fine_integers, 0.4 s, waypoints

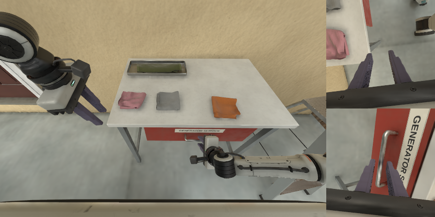R 416 -197 700, 65 0 -76, 76 -1 65, 27. L 385 214 982, 9 -14 -99, -100 -1 -9, 38. Base. Head 0 52. Camera 145 0 1328, 62 0 -79, 0 -100 0
41645,-19727,70019,18210,18084,6652,2705,38508,21362,98227,21902,-21883,2517,3841,0,0,0,16,9066

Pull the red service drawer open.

42302,-19760,69187,18211,18095,6648,2705,38509,21361,98227,21828,-21876,2448,3841,7,-1,0,16,9085
